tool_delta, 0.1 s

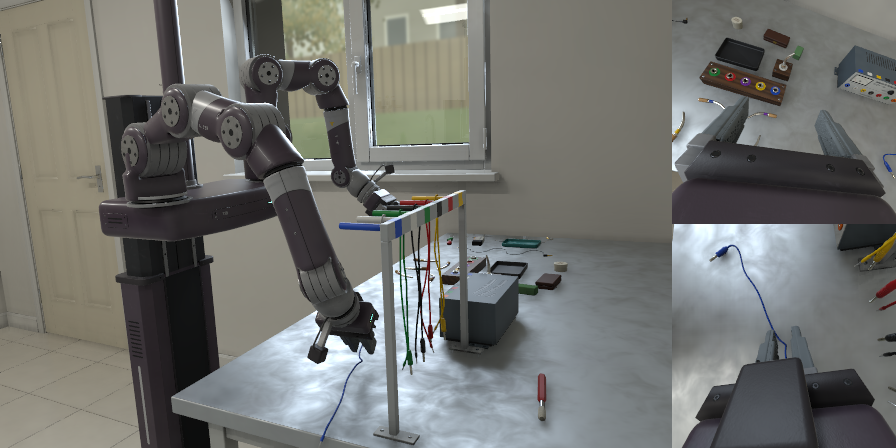R 27 409 1003, 28 74 61, 91 0 -42, 22. L 179 283 1513, 72 61 -32, -38 -3 -92, 94. Base. Camera 1243, -1 18 98, 100 6 0

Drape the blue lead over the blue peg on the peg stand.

R488501512499500500500 L500500500500500500500 B500500500
